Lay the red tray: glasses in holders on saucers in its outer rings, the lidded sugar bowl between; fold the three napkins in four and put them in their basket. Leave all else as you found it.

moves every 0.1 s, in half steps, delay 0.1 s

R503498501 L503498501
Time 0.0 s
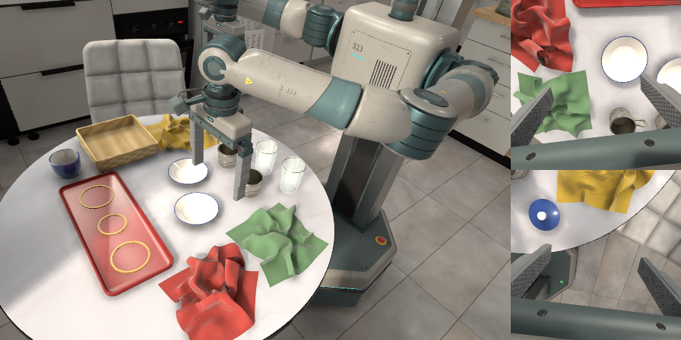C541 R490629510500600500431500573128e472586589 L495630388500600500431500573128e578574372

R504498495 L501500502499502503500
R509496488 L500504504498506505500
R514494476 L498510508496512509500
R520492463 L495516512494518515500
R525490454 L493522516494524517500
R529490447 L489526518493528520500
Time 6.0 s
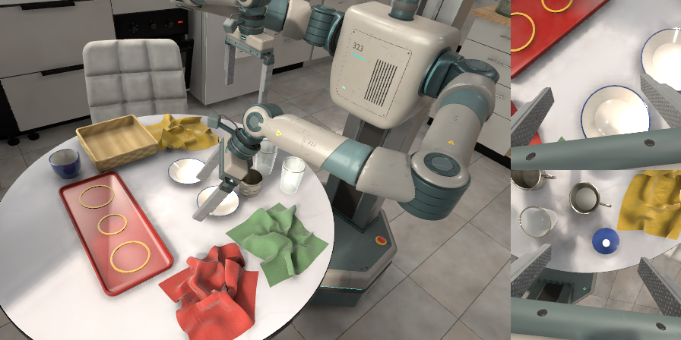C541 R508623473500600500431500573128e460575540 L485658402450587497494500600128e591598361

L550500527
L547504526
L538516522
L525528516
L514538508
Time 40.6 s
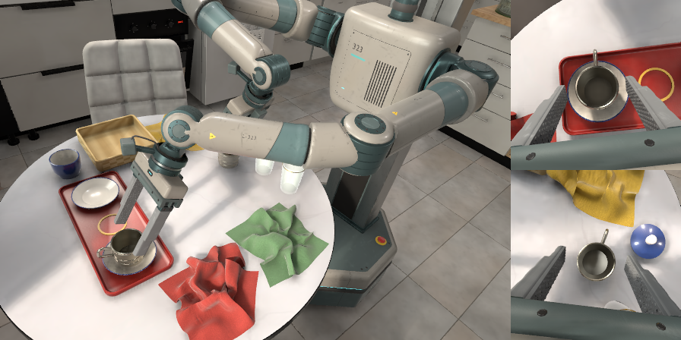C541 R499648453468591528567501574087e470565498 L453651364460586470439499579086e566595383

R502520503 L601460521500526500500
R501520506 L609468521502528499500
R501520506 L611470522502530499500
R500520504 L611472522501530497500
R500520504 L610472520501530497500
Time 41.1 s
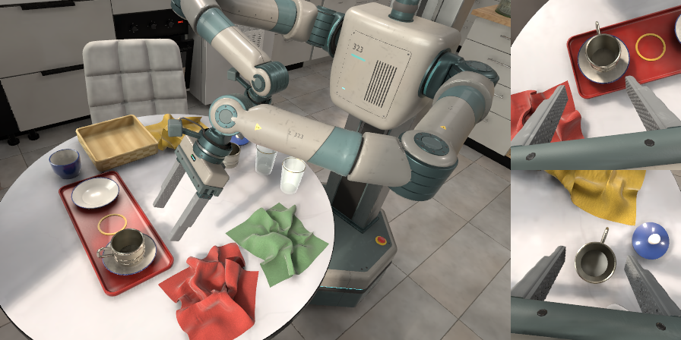C541 R499653453468591528567500574087e469569498 L473643368455586477454500589086e586591364

R500520504 L612476519501530497500
R500520504 L612478519502532499500e603496446
R500520504 L614480518502532499500e604498453
R501520502 L615482520502532499500e607494458
R502522503 L615484520502530499500
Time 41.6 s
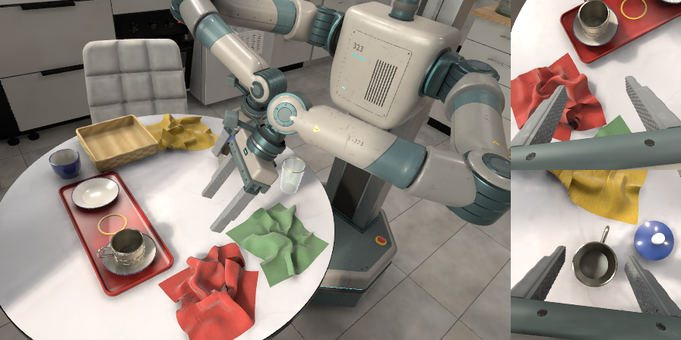C541 R499658454468591528567501574087e469571498 L496638372451586487474500597086e608590352

R501520502500498500500 L612484519502530499500
R499518503 L607486518501528497500
R499518503 L598486516501528497500
R499514503 L580490512500522500500
R500510504 L560492509500518500500
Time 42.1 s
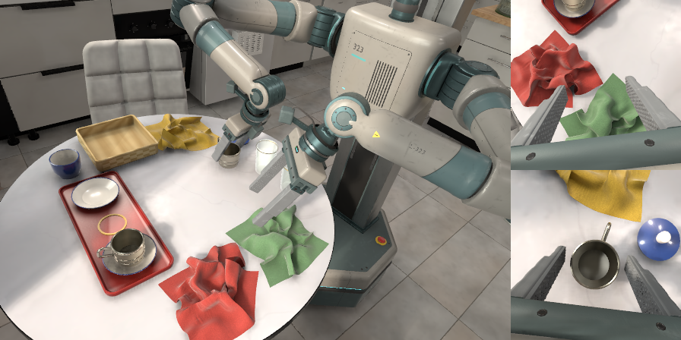C541 R499662454468591528566500575087e469575498 L518635376450586497495500600086e630589346

R501506502 L536494507
L517496506
hold
R499498503
hold
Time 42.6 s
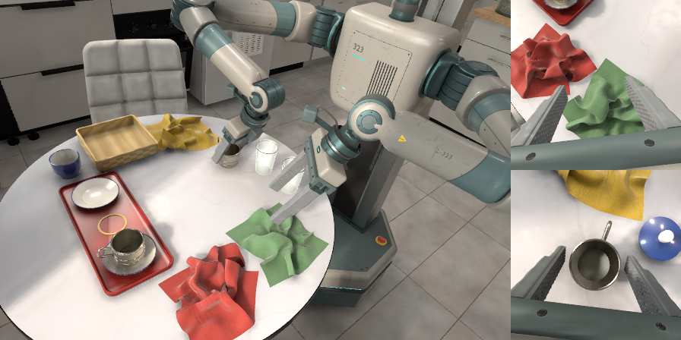C541 R499664454468591528566500575087e468576497 L526634377449586501503500600086e638590345

hold
R501498502
hold
L497498502
R499500503
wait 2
R501498502
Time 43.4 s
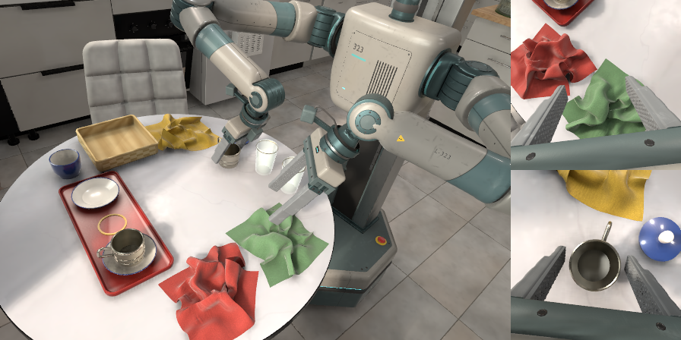C541 R498664455468591528566500575087e468576498 L526634377450586501503500600086e637590345

hold
hold
R501498502500500500497
hold
R501498502500500500497
hold
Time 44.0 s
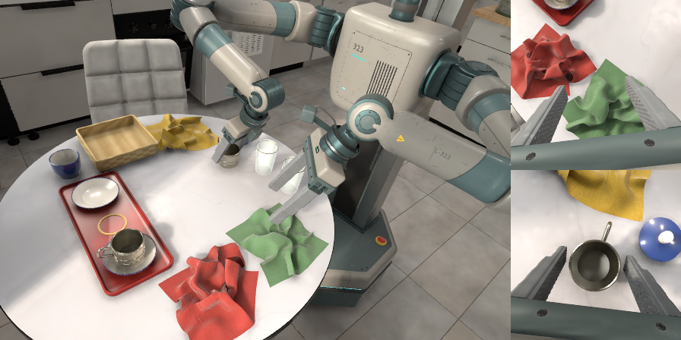C541 R498664455468591528566500575081e468576498 L526634377450586501503500600086e637590345

R501498502500500500497
hold
R501498502500500500497
hold
R501498502500500500497
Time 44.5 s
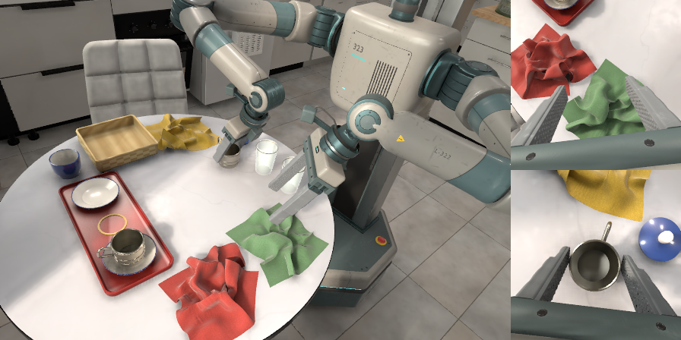C541 R498664455468591528566500575075e468576498 L526634377450586501503500600086e637590345

hold
R499500503500500500497
hold
R501500502500500500497
R501498502
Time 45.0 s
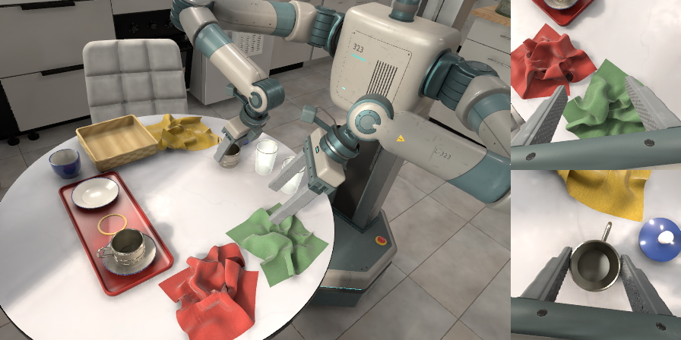C541 R498664455468591528566500575066e468576498 L526634377450586501503500600086e637590345

R501498502500500500497
hold
R501498502500500500497
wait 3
R498486501 L504498507500502500500
R495470498 L507498512
R491450496 L511496519500504500500
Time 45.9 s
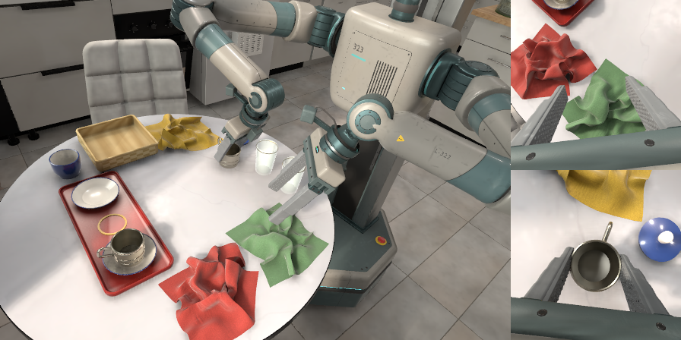C541 R498664455468590528566500575065e468576498 L526634377450586501503500600086e638590345

R487436493 L516496523500506500500
R478432489500496500500e503456514 L518496529500508500500
R466434485500490500500 L521496534500508500500
R450448477500482500500 L522496536500508500500
R438464471500474500500 L522496536500508500500
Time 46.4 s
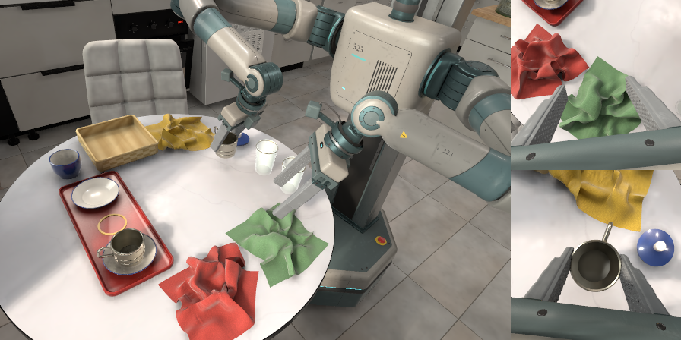C541 R495652452468591528565500576065e469568501 L529634382450586503507500600086e639590345

R427478465498470501500 L521498534500510500500
R422484464498466501500 L522498536501510497500
R421486462498466501500 L522496536501510497500
R421486462501466502500 L522494536500508500500e503492501
R424488463501466502500 L522496536500508500500
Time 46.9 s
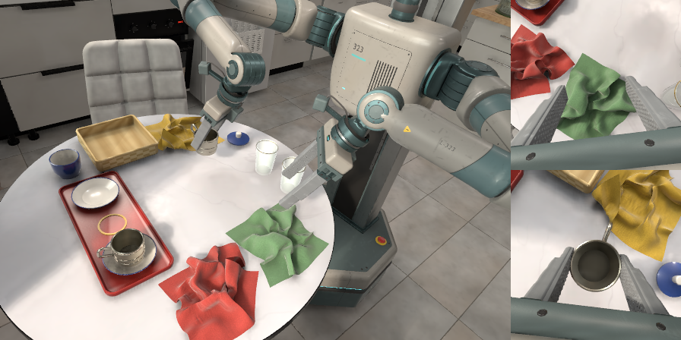C541 R480647445463591520547500588065e467566506 L533634389451587507513500599086e640589344

R425490462499464503500e496498514 L522496536500508500500
R429492464498464501500 L522496536500510500500
R434494464498464501500 L522496536500510500500
R439496466498466501500 L522496536500510500500
R441498465498466501500 L522498536500508500500
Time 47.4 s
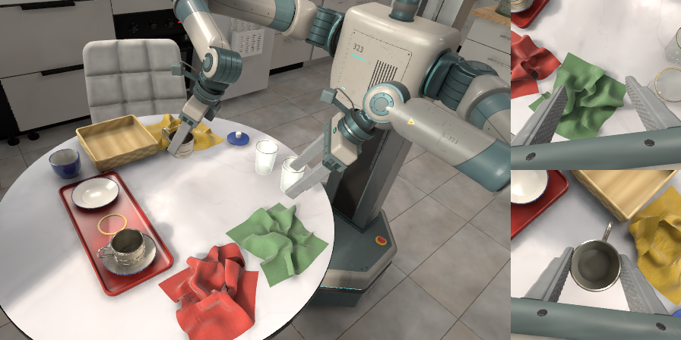C541 R464645437459591510523500597065e466566509 L538633396451587510520500598086e641588344

R441498465500466500500 L521496534500508500500
R441498465500466500500 L522496536500508500500
R443498464499466503500 L520496535500510500500
R444498465499466503500 L521498537502510499500
R444498465498464501500 L518498536502510499500
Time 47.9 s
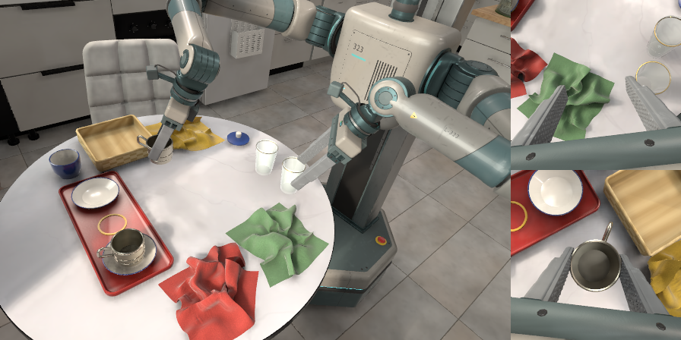C541 R452645429458591500499500600065e465568511 L542633403451587513526500597086e642588344

R444498465498464501500 L518500536500508500500
R443498464498464501500 L514502538500508500500
R443498464498466501500 L512504537500508500500
R443498464498466501500 L507504537500510500500
R445498464498466501500 L505506536500510500500
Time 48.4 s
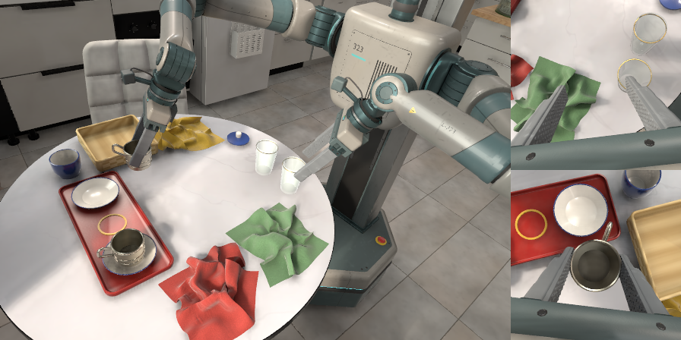C541 R440646421459591489473500596065e464571513 L545633410452587516532500595086e640588344

R445498464498466501500 L503508537500508500500
R446498466499466503500 L501510538500508500500
R445498467499466503500 L498510538500508500500
R446498466501466502500 L497510539500508500500
R448504465500468500500 L497510539500508500500
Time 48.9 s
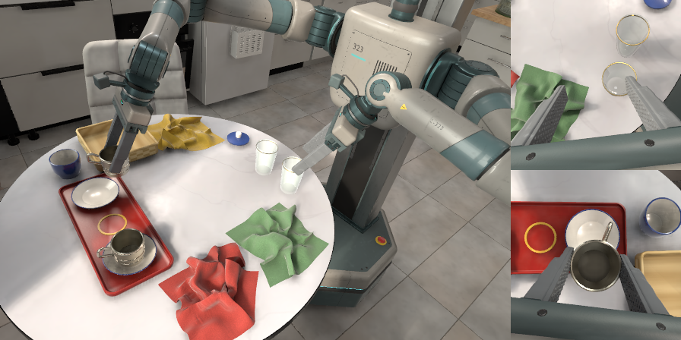C541 R428646413463590479450500587065e464575512 L545635418454587519537500593086e635589345

R454514467498472501500 L497510539500508500500
R460528474498478501500 L497510536500508500500
R472542479498486501500 L498510533500508500497
R482544485 L500508528500506500497
R491540492 L500506521
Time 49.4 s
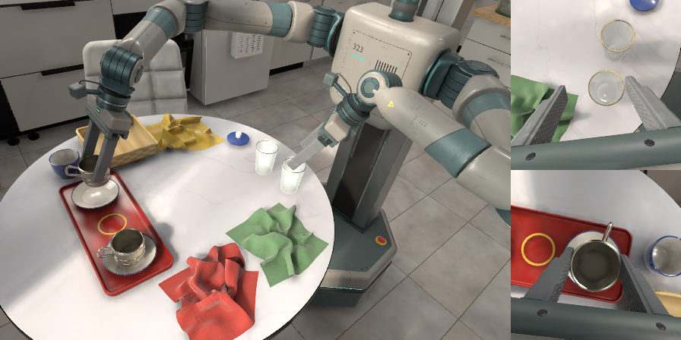C541 R418650406468591472435501576065e464580507 L544638425455587521543500590083e628590346

R495524496 L501502513500502500500
Le497498499
hold
hold
hold
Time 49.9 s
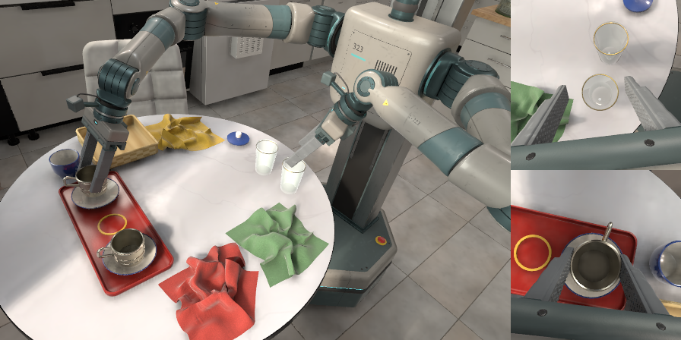C541 R417656405468590472434501575065e465584505 L544639428455587522544500590083e625590347

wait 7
R503500501
R503504498
R503508498
R503510498
R503510501
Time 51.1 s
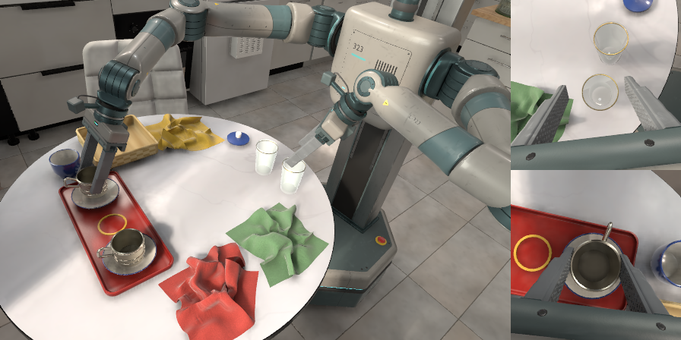C541 R417657404468590472434500575065e465584504 L544639428455587522544500590083e625590347

R503510501
R503508501
R503508501
R503510501
R501510502
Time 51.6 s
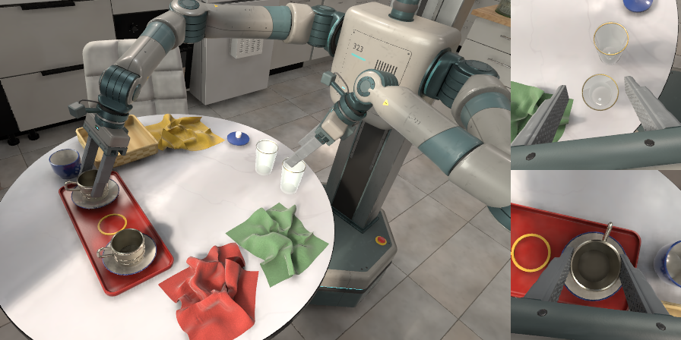C541 R417660404468590472434500575065e465586504 L544639428455587522544500590083e625590347

R501510502
R501506502
hold
R503496501
hold
hold
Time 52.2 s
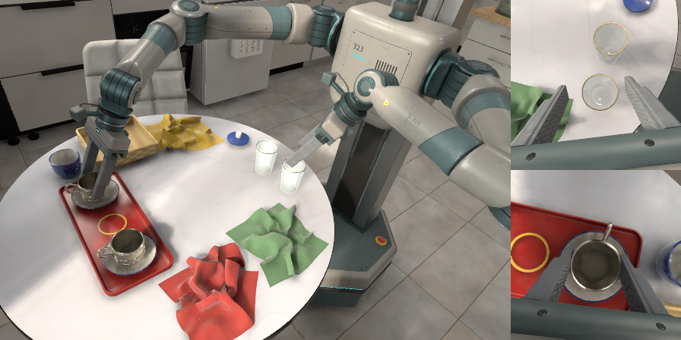C541 R417661404468590472434500575065e465587504 L544639428455587522544500590083e625590347

hold
hold
hold
R501498502500500500521
hold
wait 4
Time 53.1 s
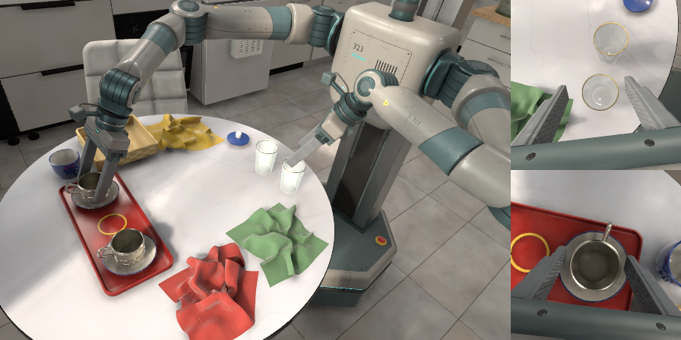C541 R417661404468590472434500575086e465587504 L544639428455587522544500590083e625590347

R507484505 L501500502
R512468509 L501504502
R519448517 L499508503
R528438525500498500500 L500510504
R540434537500494500500 L498512505
R553440548500490500500 L498514505
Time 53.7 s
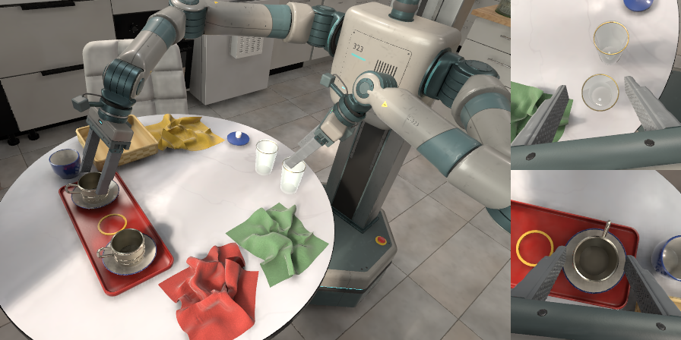C541 R420655406468590471434500575086e464583507 L543640428455587522544500590083e625591347

R563450559500486500500 L498516505
R572460567502484499500 L499516503
R579466570502482499500 L499516503
R582470571502482499500 L499516503
R583470573502482499500 L499516503
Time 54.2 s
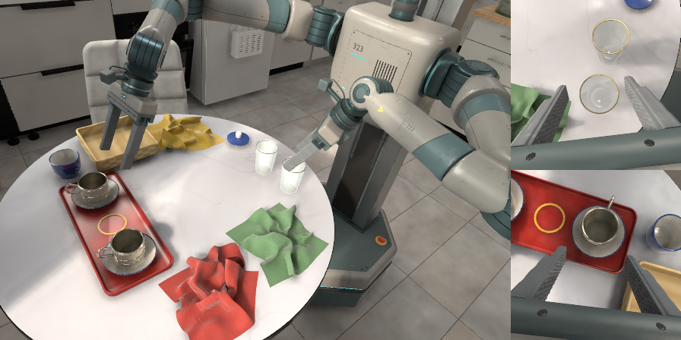C541 R432645418470590469427500569086e461576524 L543643429455587522544500590083e624594347

R583472570502482499500e499482576 L499516503
R587476568502480499500e502482572 L499514503
R591480563502480499500 L499514503
R595484561501482497500 L499516503
R597486558501482497500 L499516503
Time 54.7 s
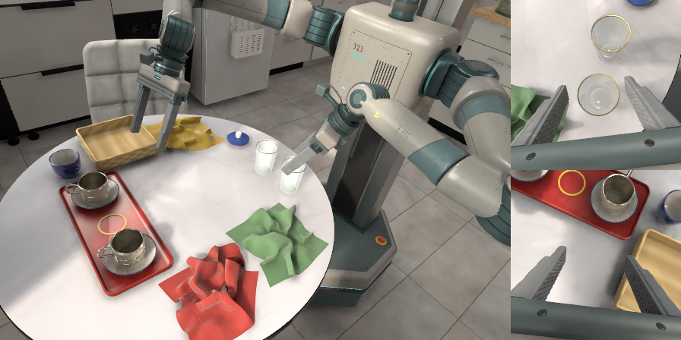C541 R449639432474590465419499558086e461572541 L542647429455587522544500590083e623597347

R598488555502482499500 L499516503
R599488554502482499500 L499516503
R599488554502482499500e507492540 L501516502
R599488554501482497500e507492537 L501516502
R593488551501482497500e508488535 L502514503
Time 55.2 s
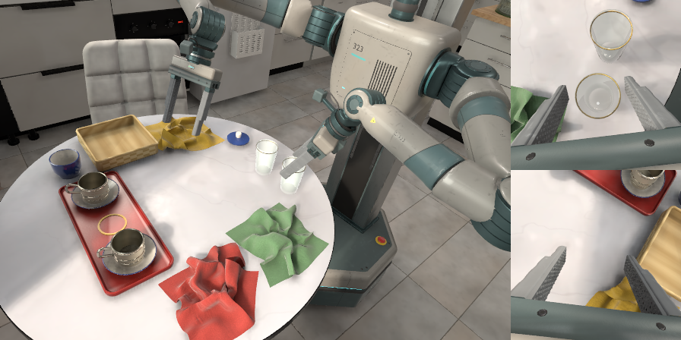C541 R469637444479590463412499547086e462572552 L542651429455587522544500590083e623600348

R586488546502484499500e505492529 L501514502
R570490538502486499500 L501510502
R553492529500490500500 L501508502
R533496518
hold
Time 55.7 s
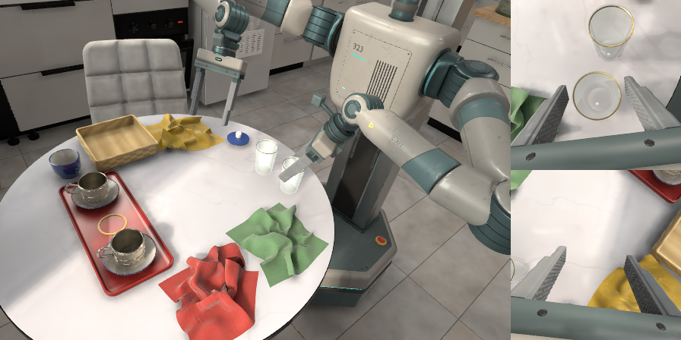C541 R485635454483590461407499538086e463570558 L542653430455587522544500590083e623602348

hold
hold
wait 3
L503500498
R502500499
hold
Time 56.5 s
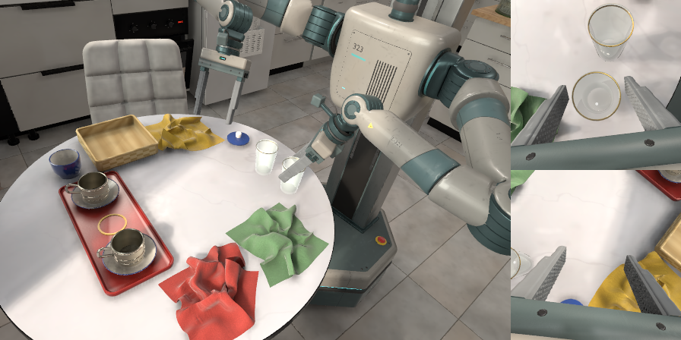C541 R487635455484590460407500537086e463570559 L542654430455587522544500590083e623602348

L503498501
hold
hold
L503498501500502500497
hold
L502498499500500500497
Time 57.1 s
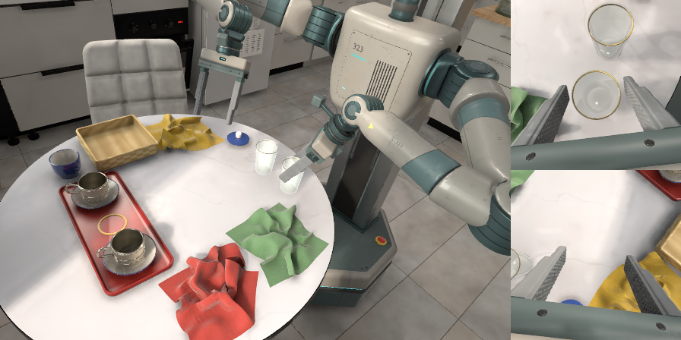C541 R487635454484590460407500537086e463570559 L542654430456587522545500589080e623602348

hold
L501498502501500502497
hold
L503500501500500500497
hold
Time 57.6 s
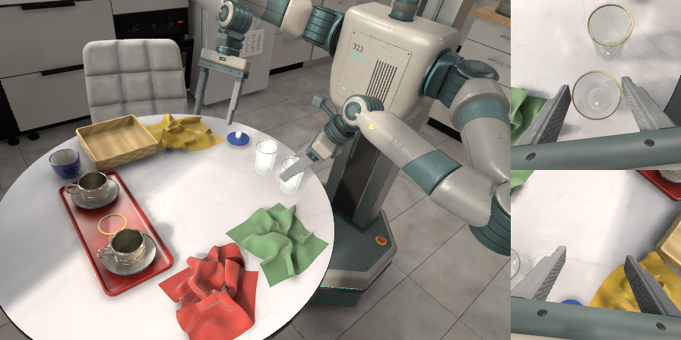C541 R487635454484590460407500537086e463570559 L542654430455586523545500589072e623602348

L502498499500500500497
hold
L503498501500500500497
hold
L503500501500500500497
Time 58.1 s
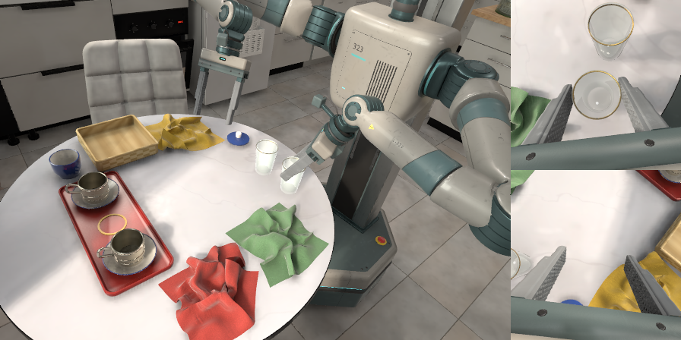C541 R487635454484590460407500537086e463570559 L542654430455587523545500589066e624602348

L501498502
L501498502500500500497
hold
hold
hold
R507498501502500499500 L499486498
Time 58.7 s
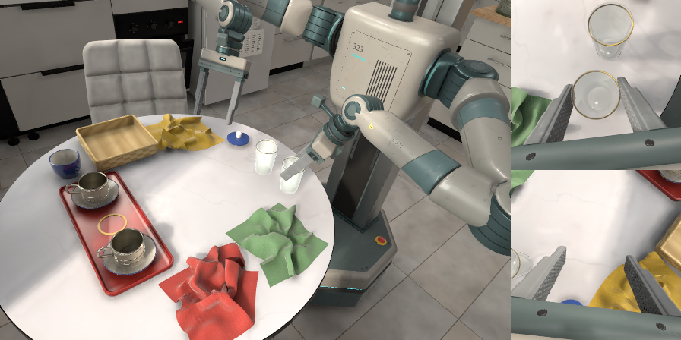C541 R487635454484590460407500537086e463570559 L542654430456587522545500589063e623602348

R511498499 L496472493
R516496496 L490452490
R522496494502500499500 L484438484
R527496494 L476430477500496500500
R530498492503500498500 L464430470500494500500
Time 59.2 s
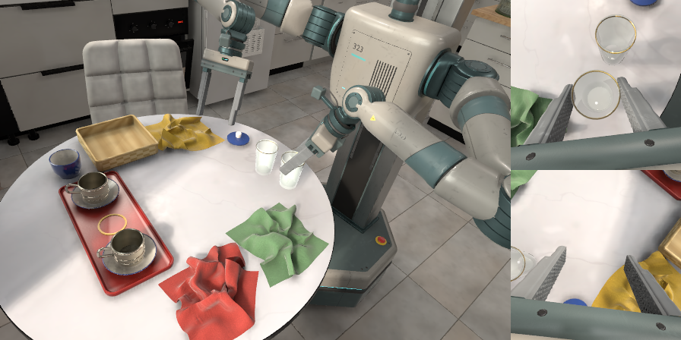C541 R489635454485591461407500537086e463569557 L540646428456587522545500589063e623598347

R532498491 L452442460499488503500
R532498491503500498500 L440458451499484503500e487470505
R532496491504500500500 L429470444499478503500
R532496491504500500500 L425476441500476500500
R532498491503498498500 L423478440500476500500
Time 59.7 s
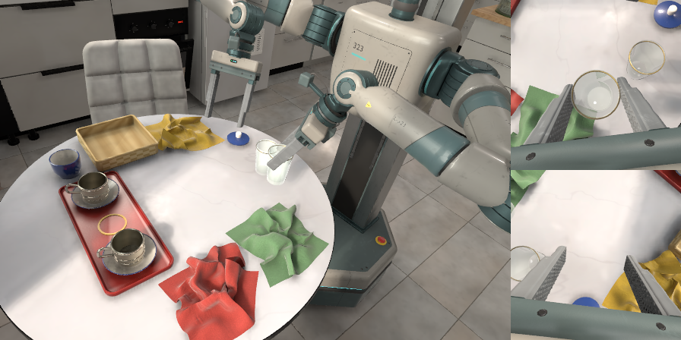C541 R496635452485592464407500537086e462567550 L528636418453587518535500594063e621590348

R532498491503498498500 L422478439500476500500
R533498493503500498500 L423478440498476501500
R533498493503500498500 L424478439498476501500
R533496493503500498500 L424478439499476503500
R532496491503500498500 L423480440501476502500
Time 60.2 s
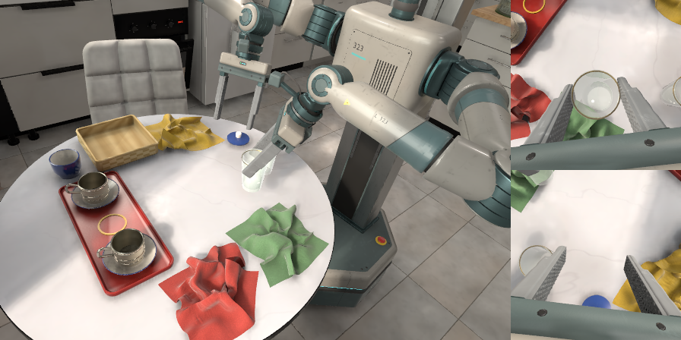C541 R502635450487593466407500536086e462565543 L512632405451587509519500598063e613587350

R530498492503500498500e505484465 L421482441501476502500e458488519
R530498492503500498500 L419486442498478501500e455484521
R531500494503500498500 L420490444498480501500
R533500493 L418492445498480501500
R533500493503500498500 L418492445498480501500
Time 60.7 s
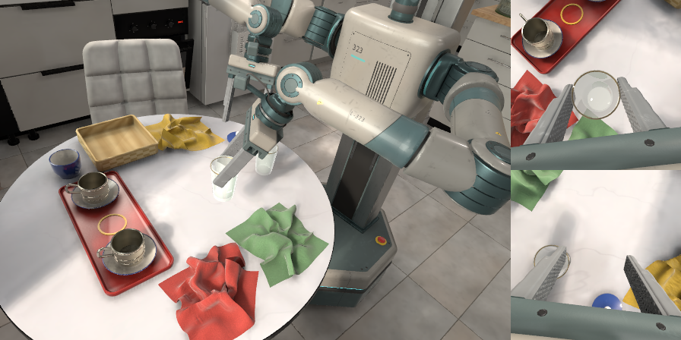C541 R508635449488594469407500537086e463562536 L495630393451587502503500600063e604585354

R531502494 L418494445499480503500
R531504494 L419496447499480503500
R532506496502500499500 L419496447499480503500
R532506496 L418496448498480501500e437492543
R532506496502500499500 L417494446498482501500
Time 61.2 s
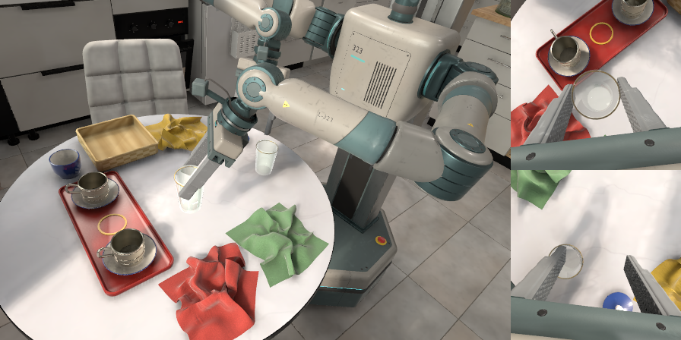C541 R514636447488595470407500537086e464560529 L477629381450587495489499599063e593585360

R532508496502500499500 L417494446498482501500
R532508496 L419496447498482501500
R532508496502498499500 L419498447498480501500
R532508496502500499500 L423500449499482503500
R530508497502500499500 L432510453499484503500
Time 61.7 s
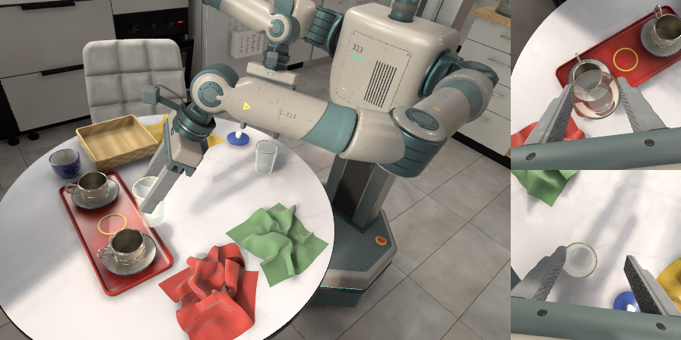C541 R520637446489595472407500536086e465560521 L459629369452587488475500597063e578583371

R528506496502500499500 L446520462499488503500
R521504497 L463526471498492501500
R518504499 L476526482
L490518490
hold
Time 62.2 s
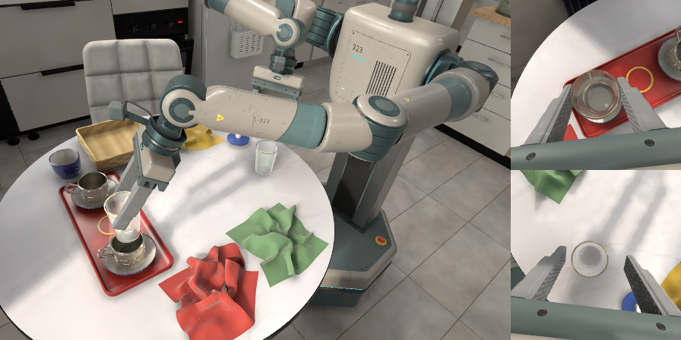C541 R525639446489596473407500537086e467559516 L449634362453587485469500595063e566585383

R504498500 L502500499
hold
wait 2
L504500502
L504504502
L504508502
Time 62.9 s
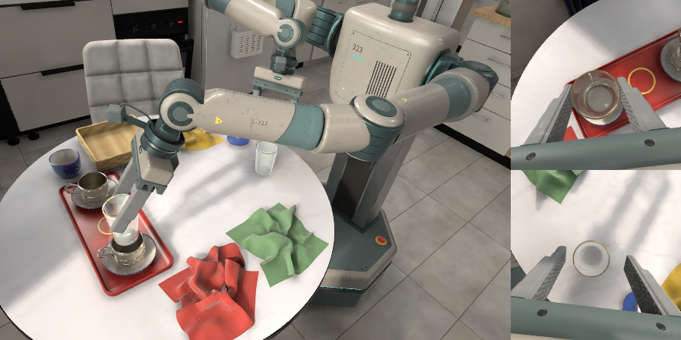C541 R525639446490596472407500536086e467560515 L449634362453587484469500595063e565586384

L504510502
L504510502
L504510502
L504510502
L504510502
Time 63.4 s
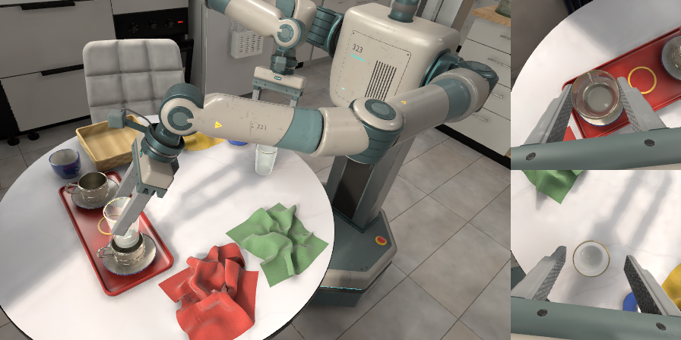C541 R525639446490596472407500536086e467560515 L449637362453587484469500595063e565587384

L504510502
L503512501
L503512501e497504506
L504512500
L505510502
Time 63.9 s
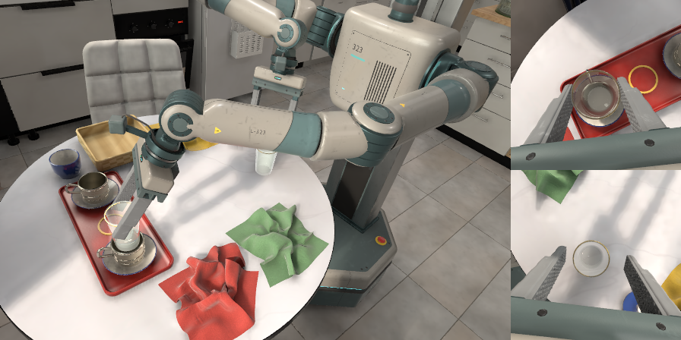C541 R525639446490596472407500536086e467560515 L449640362453587484469500595063e565589384

L505510502
L504510502
L503510501
L503512501
L504512500
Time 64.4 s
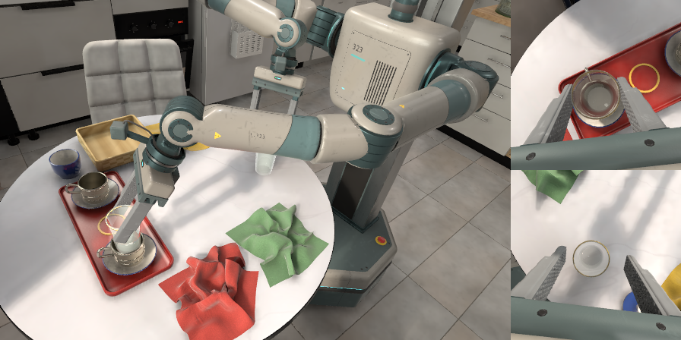C541 R525639446490596472407500536086e467560515 L449643362453587484469500595063e566590383

L505512502
L504510500
L503510501
L503510501
L504510502
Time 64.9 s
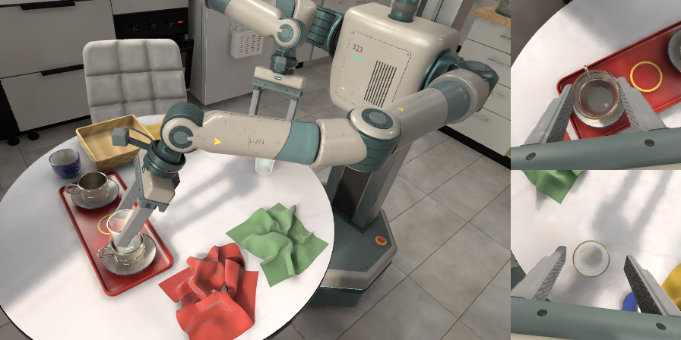C541 R525639446490596473407500536086e467560515 L449646362453587484469500595063e566591383

L504510502
L504510500
L504512500
L504512500
L503512501
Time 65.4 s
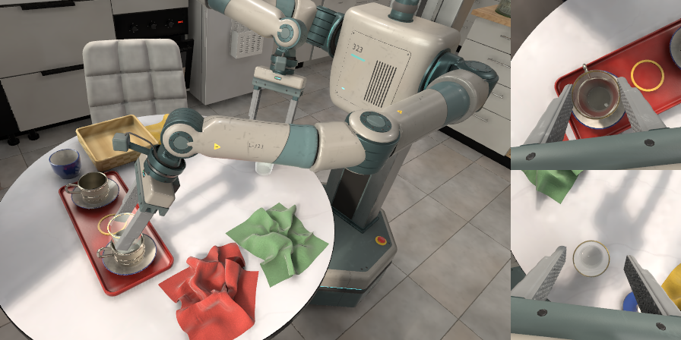C541 R525639446490596472407500536086e467560515 L449649362452587484469500595063e566593383

L504510502
L503496501
hold
hold
hold
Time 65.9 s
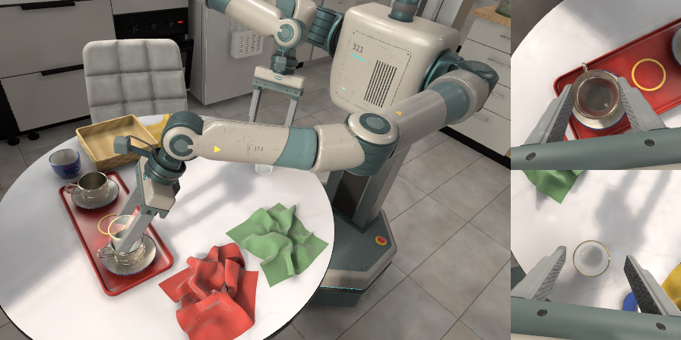C541 R525639446490596472407500536086e467560515 L449650362453587484469500595063e566594383

L505496502
hold
L505496502500500500521
L503498501
hold
